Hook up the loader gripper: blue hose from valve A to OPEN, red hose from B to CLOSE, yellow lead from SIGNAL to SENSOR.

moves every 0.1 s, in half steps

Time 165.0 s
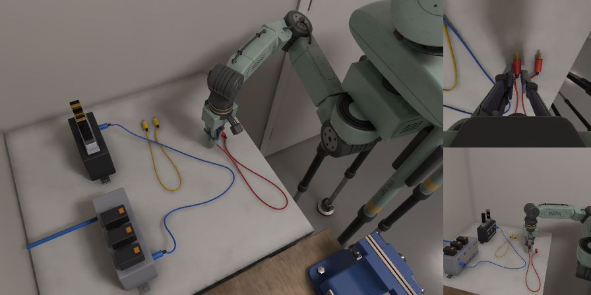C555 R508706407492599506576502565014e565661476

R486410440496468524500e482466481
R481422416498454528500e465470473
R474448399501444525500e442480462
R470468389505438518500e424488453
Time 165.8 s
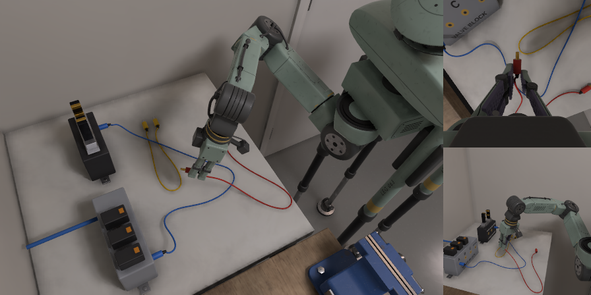C555 R496690364472596492499508600014e539653455

R466516382513434495500e418504403
R464526384514440488500e420508389
R462536395514450483500e429516389
R461538419511466483500e449518408
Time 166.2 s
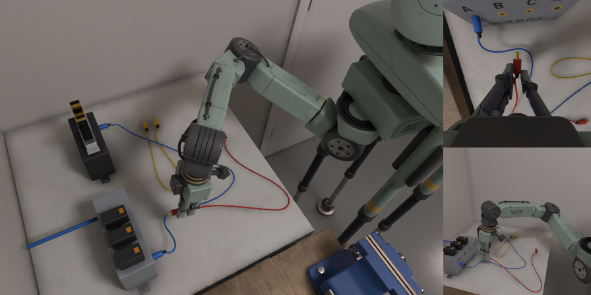C555 R488695341485599493460501592014e522655433

R462532444507480487500
R464524466504492493500
R467516480503498494500
R473508488
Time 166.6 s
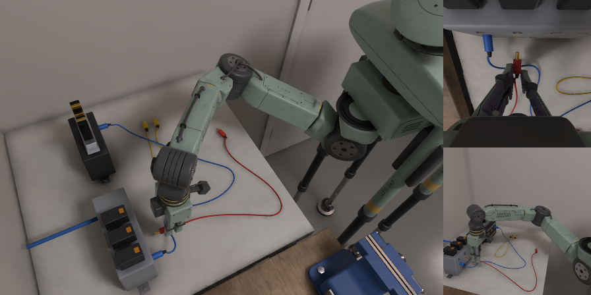C555 R481700334492600495454501589014e516658420

R480502492
R486500495
R490500496
R494500497
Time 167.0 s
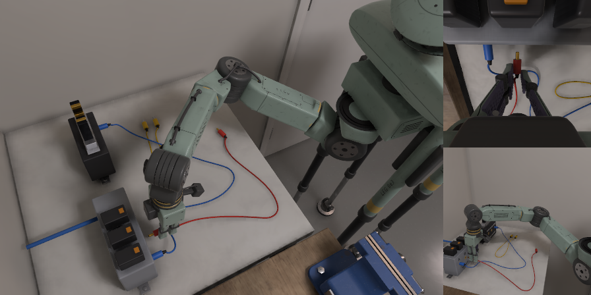C555 R478700332492600495454500589014e515659417

R496500499
hold
hold
hold
R499500499499500504500
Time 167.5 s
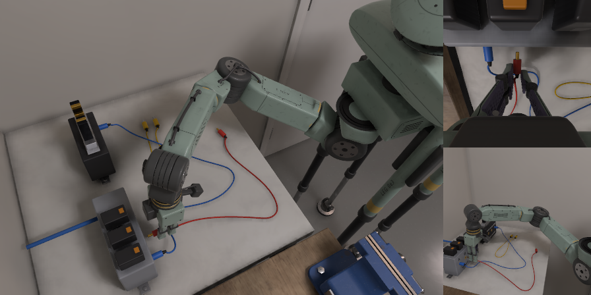C555 R478700332492600495455500589014e515659417

R496502496499500507500
R491504495499500507500
R491506495
R491506495
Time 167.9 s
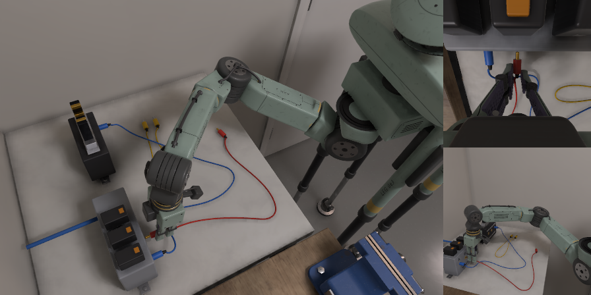C555 R476701331488599495455499589014e515659417

R491506495
R491502495
R489500495
R487498493
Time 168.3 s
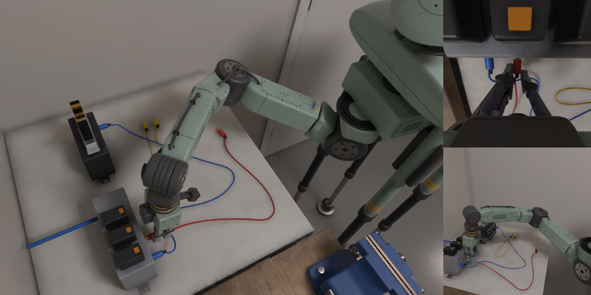C555 R475701330488599495454499589014e515659416

R487500493499500501500
R486500495
R484500493
R484500493
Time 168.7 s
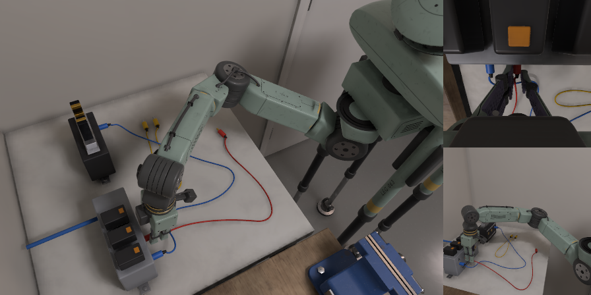C555 R473701330489599495454500589014e514660414

hold
hold
R494500497
R497500500
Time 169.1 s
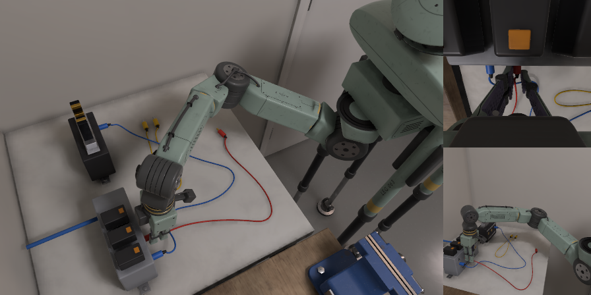C555 R473701330489599495454499589014e514660414

R501500501
R503500503
hold
hold
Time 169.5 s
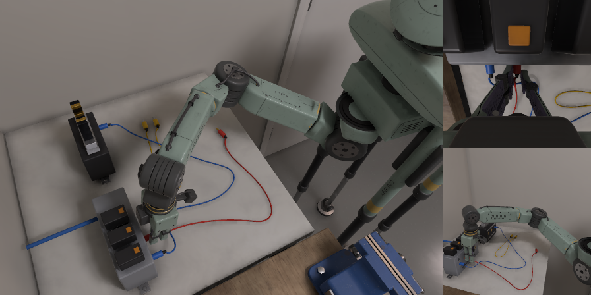C555 R473701330487599494454500589014e514660415

R500500500500500500500
hold
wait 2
R501500501500500500530
hold
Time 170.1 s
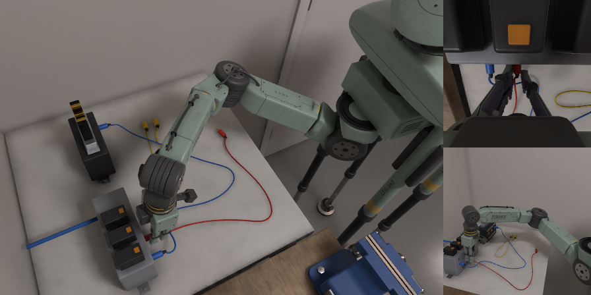C555 R473701330487599494454500589017e514660415

hold
hold
hold
hold
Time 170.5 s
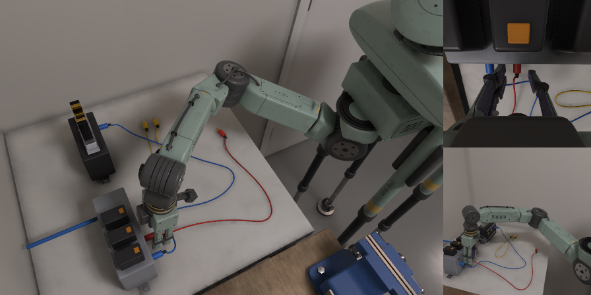C555 R473701330487599494454500589044e514660415

R500498500
R507480504
R519460512500502500500
R534450540496512507500
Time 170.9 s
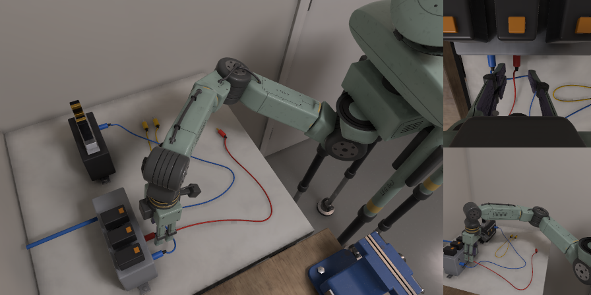C555 R476696332487599494455500590044e515658416

R546452571491526516500e541472596
R551464595486538517500e554478620
R552482605486544515500e564488621
R551496606486548509500
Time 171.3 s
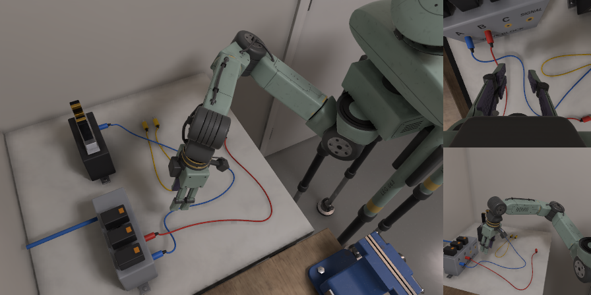C555 R487689352472595490482505598044e526654439

R550498608489550503500
R548498609490552499500
R550500610491554497500e580502584
R550502608491554495500e584502577
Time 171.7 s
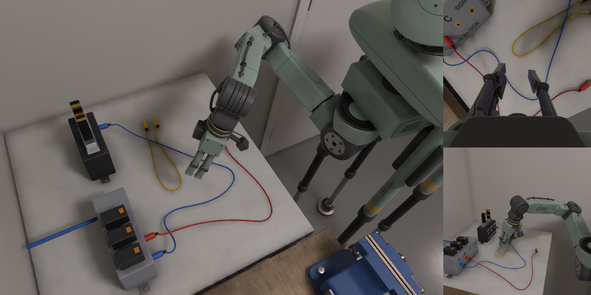C555 R497689374468594494519513597044e542655459

R550502608493554493500e587504568
R550502610493554493500e591510564
R548502606496550493500e592512557
R547502608495550490500e593510547
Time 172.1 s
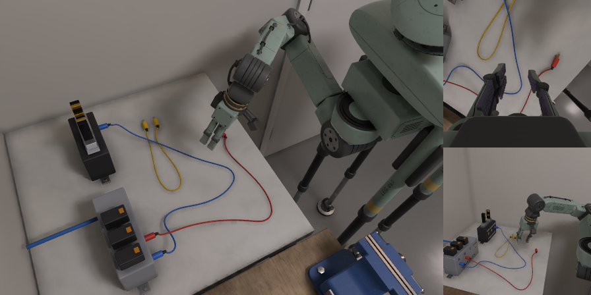C555 R508689397470596501555516582044e562657473

R545504606497548486500e607484535
R541508596500540483500e600476525
R535514577501532484500e571488515
R521524548503520489500e537504510
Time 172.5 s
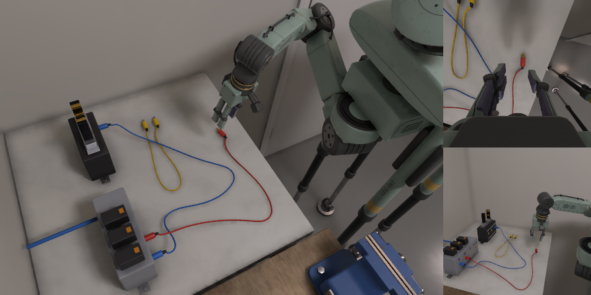C555 R516691416481598506576511564044e581656479

R508532524e516510507
R503532508501502499500
R501526501
R500518500
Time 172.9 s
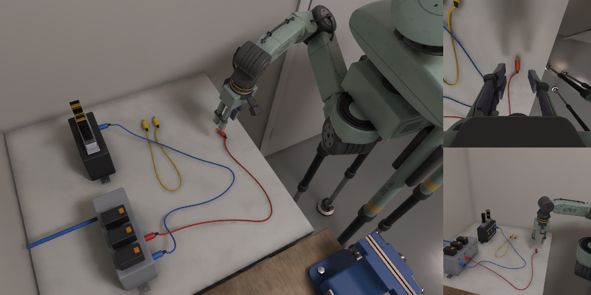C555 R517698418483598507578509562044e584658481

R500512500
R500506500
hold
hold
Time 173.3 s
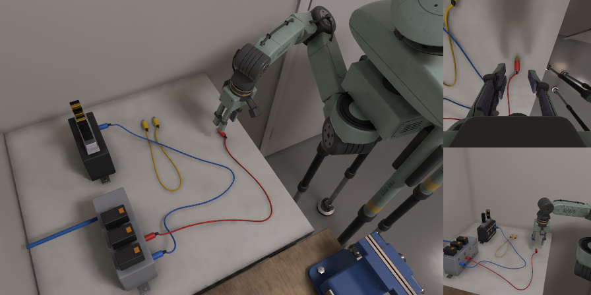C555 R517699418483598507578509562044e584659481

R497518494500500492490
R495536490500500483500
R494550489500498483500
R496554493500498486500
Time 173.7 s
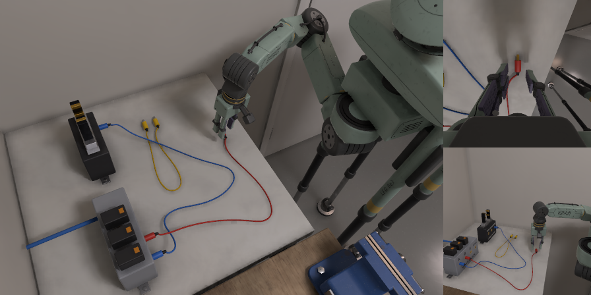C555 R516707416493599507578501563034e578660480

R498546496
R500536497e496512502
R500522500e504502501
R499512501e504500501
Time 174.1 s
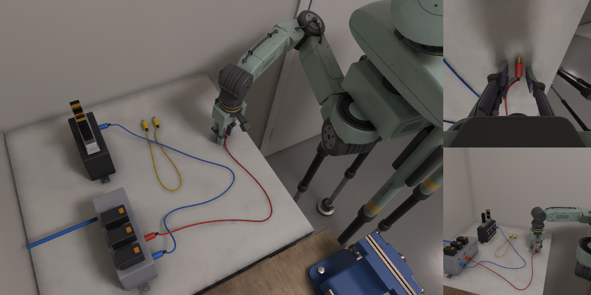C555 R516713415495600507577500563034e576663480

Re501504501
hold
hold
R501504501
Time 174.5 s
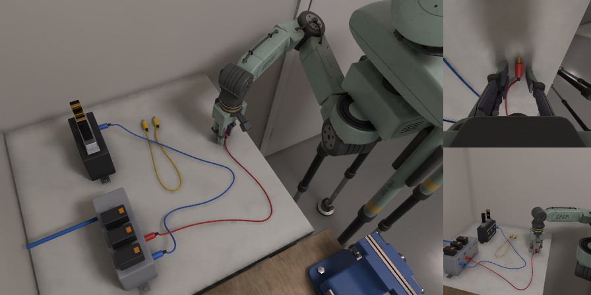C555 R516714415494600506577500563034e577664480

R501504501501500499466
hold
hold
hold
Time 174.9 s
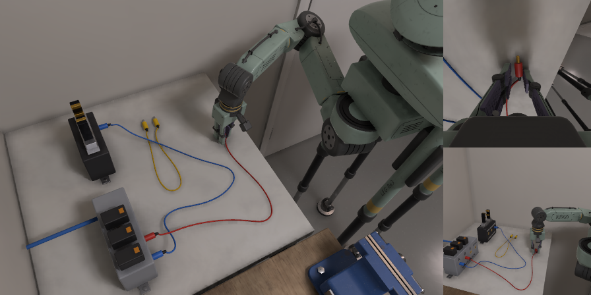C555 R516714415495600506578500563018e576664480

R501504501
hold
hold
hold
R501500501
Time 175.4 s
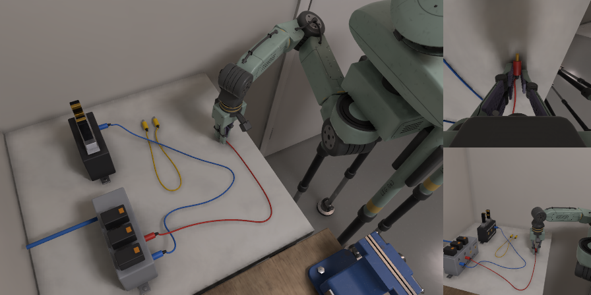C555 R516714415495600506578500563014e576664480

R501484501
R497460500501498501500
R480426498502488510500
R460408495501476520500e495472490
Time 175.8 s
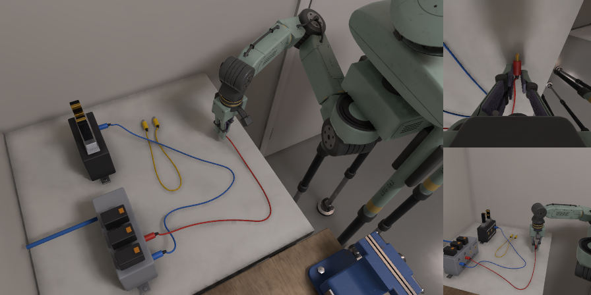C555 R514705415492599507575502566014e576660479

R436416495504462525500e483482489
R416436492509450528500e467494488
R402458490513440521500e450506486
R399476490517436514500e441508480
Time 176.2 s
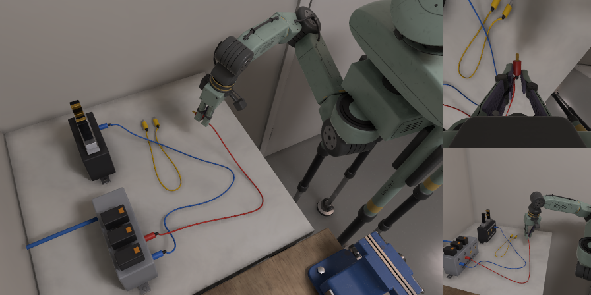C555 R498691414473596506547508588014e569658477

R398490492519434509500e438508475
R396496490520434505500e437510473
R394504490518434501500e433508467
R394512490515436495500e428510460
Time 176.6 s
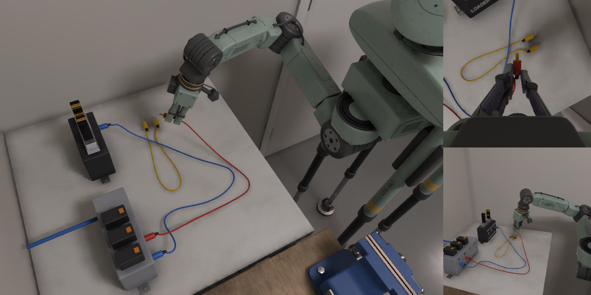C555 R476689412469595504501496600014e555660471

R392522492508438486500e418518450
R391532490502442477500e408522435
R406538489498456476500e415518430
R422536484498470479500e423516427
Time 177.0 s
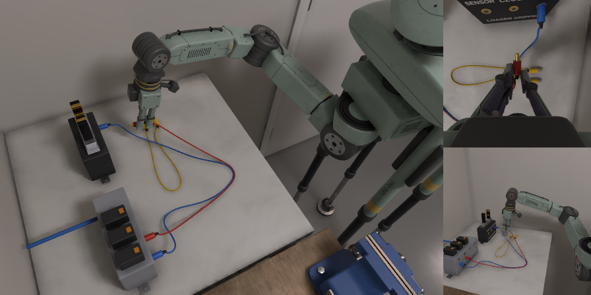C555 R454695410484599496461498592014e537664458

R442528483500484486500e445504439
R457522481503494494500e463500454
R470510485e477500470
R478504488501500499500
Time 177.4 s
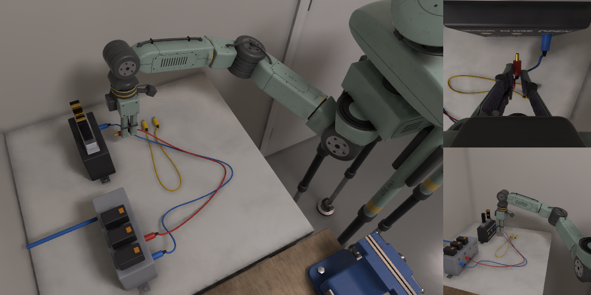C555 R444700406491599495454500589014e528664447

R484500493
R489500495
R491500495
hold
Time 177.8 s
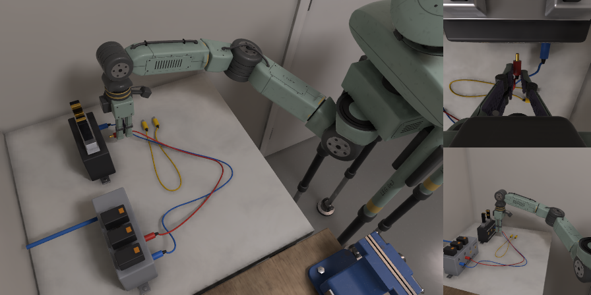C555 R442700405492600495454501589014e525664444

hold
R499500501
hold
hold
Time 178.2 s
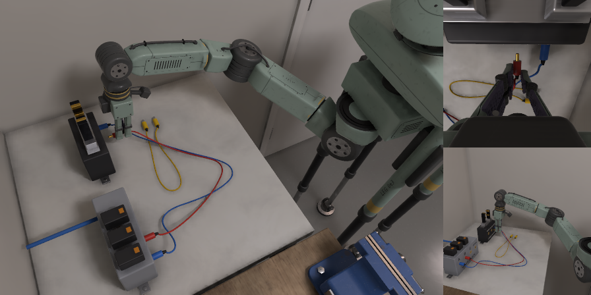C555 R441700405492600495454501589014e525664444

hold
R497502497500500503500
R491502495499500504500
R490504493499500504500
R490504493499500504500
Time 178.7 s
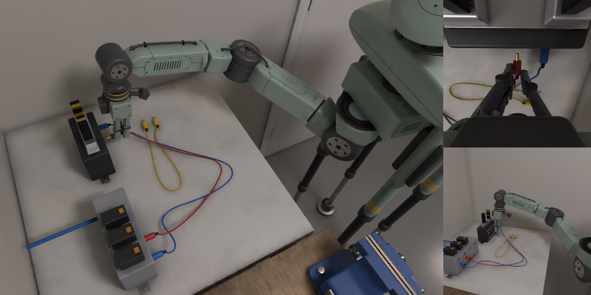C555 R440700404489599495454500589014e525665443

R491504495
R491504495
R491506495
R490504496
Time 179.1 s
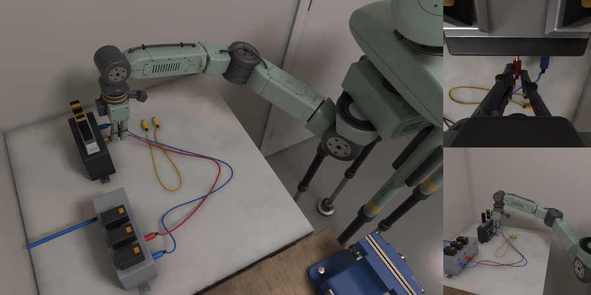C555 R438701403488599494454500589014e524666442

R490500496
R489498495
R486498495
R486498495
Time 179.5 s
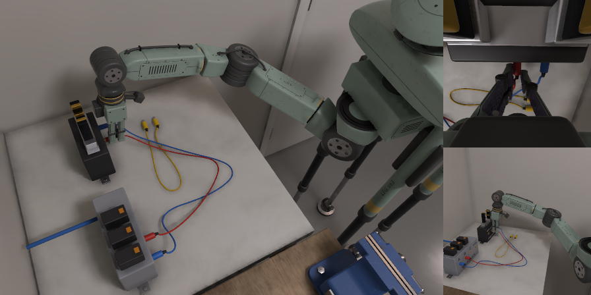C555 R436701402490599494454500589014e523665440

R484500493
R483500492
hold
hold
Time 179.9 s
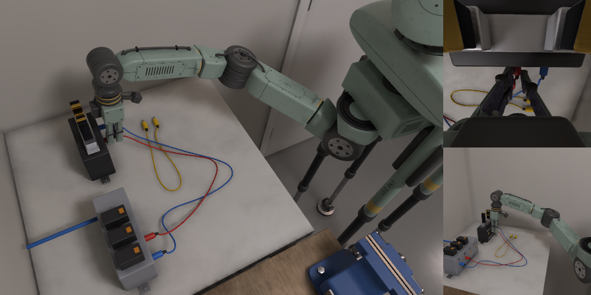C555 R435701402490599495454500589014e521665437

R493500499
R499500501
R501500501
R503500503
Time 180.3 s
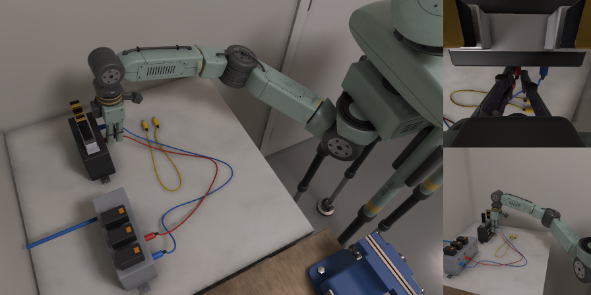C555 R435701402489599495454500589014e522666439

hold
hold
R501500501500500500530
hold
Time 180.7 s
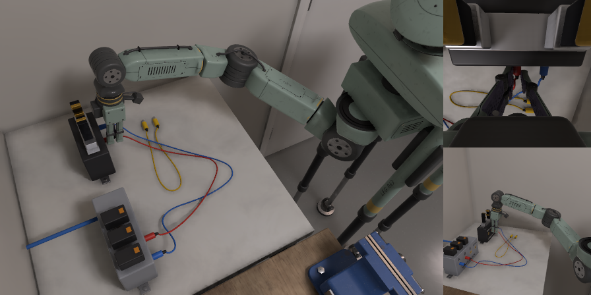C555 R436701402488599494454500589015e522666439

hold
hold
hold
hold
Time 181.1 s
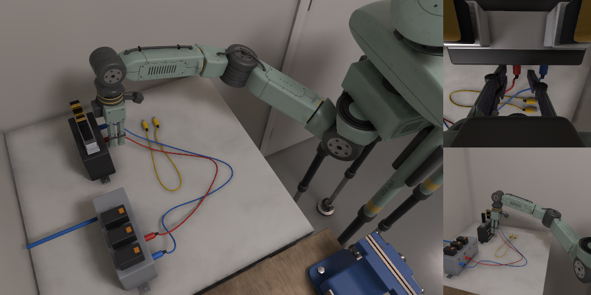C555 R436701402488599494454500589044e523666440

hold
hold
R506486503
R514462508
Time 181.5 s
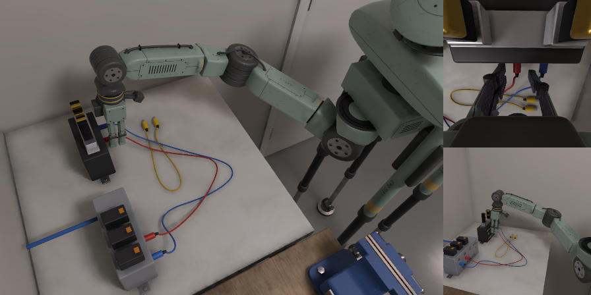C555 R437699402488599494454500589044e523665440

R533448520500514511500
R556448534502534524500e568474586
R563462541501550531500e582478597
R556480537495560528500e574488579
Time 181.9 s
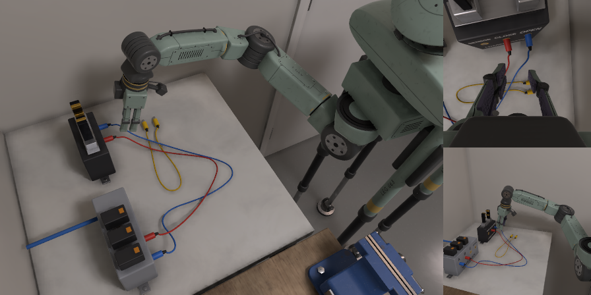C555 R448690409470595501480493598044e535661454

R538494530486564520500e552500552
R525498526481568515500e536502534
R516500521476568508500e525498521
R509500517475568504500e514498511
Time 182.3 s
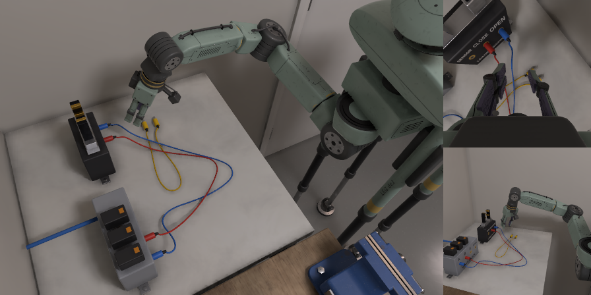C555 R453689414462592504530508595044e544660463

R506500517475568501500
R508500518476568499500
R509502520476568496500
R512502519479566491500e500492497
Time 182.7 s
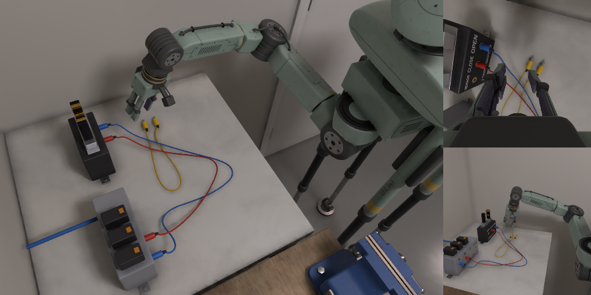C555 R454689418466594506572522566044e545661464

R512506519483560486500
R513508518488550481500
R512520514492536482500
R507532510497520489500
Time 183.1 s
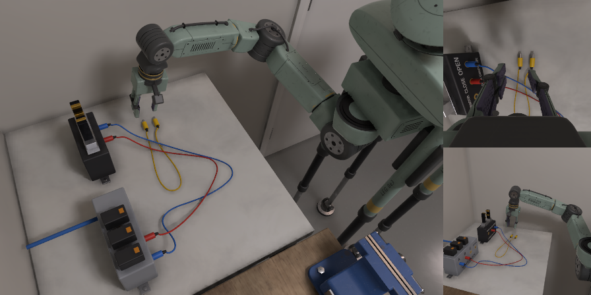C555 R457692421480598507591516537044e543660462

R504536504500508494500
R501530501
R499522499
R500514500
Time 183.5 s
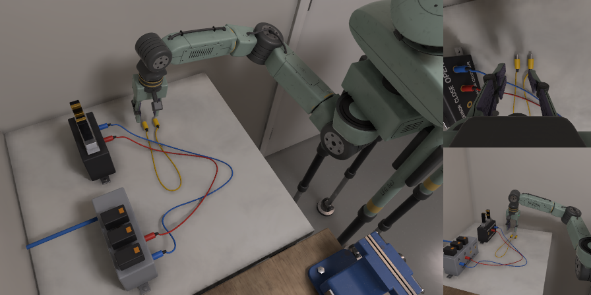C555 R457698422482598508592514536044e542663462

R500506500
hold
hold
R494516497500496492481e488498489
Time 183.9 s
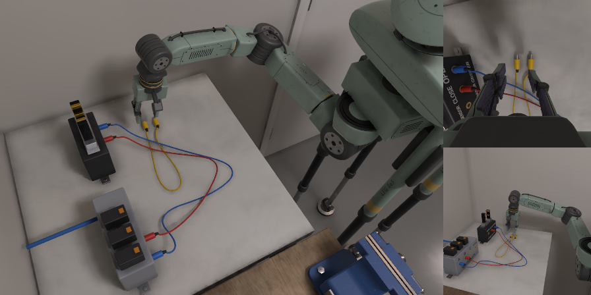C555 R457699422482598508592514536044e542664463

R490534493501494482500
R488552492501494479500
R490558490501494482500
R494548497501496490500
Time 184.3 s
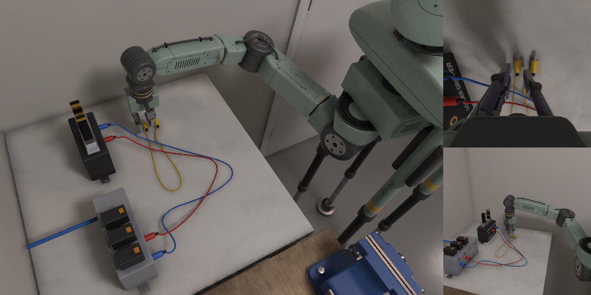C555 R455710420496600507592501540025e536667458

R499536499
R500522500
R500512500
R500506500
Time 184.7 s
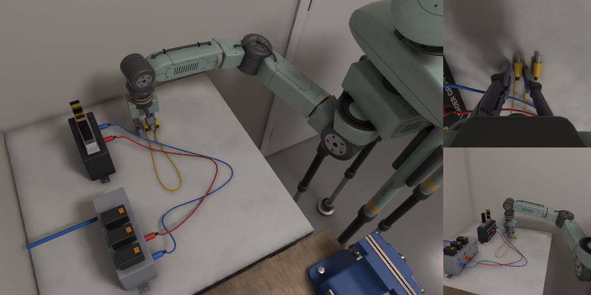C555 R455714420496600508591501540025e535670458

hold
R500506500501500499500
hold
R500506500501500499475
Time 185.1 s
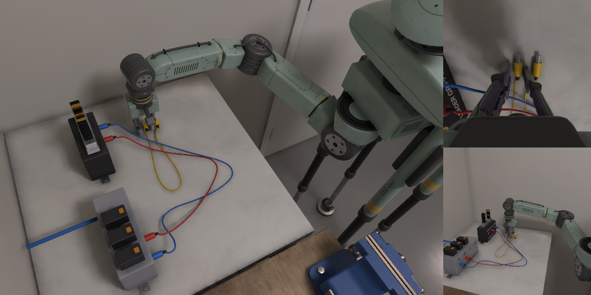C555 R455714420496600508591501540025e535670458

hold
hold
hold
hold
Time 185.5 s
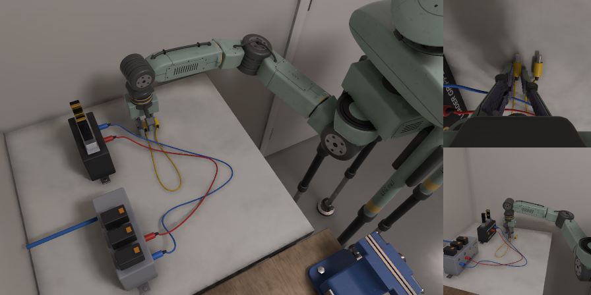C555 R454714420496600507592501540014e535670457

hold
R501500501
R501484501e498486496
R503460497500498503500e503472497
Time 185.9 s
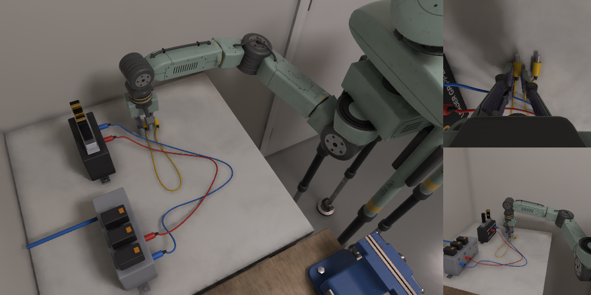C555 R455711420496600508591500541014e535669457

R509428481499486513500e516464507
R517412464499472524500e532462519
R524420446501460531500
R528434433502450532500
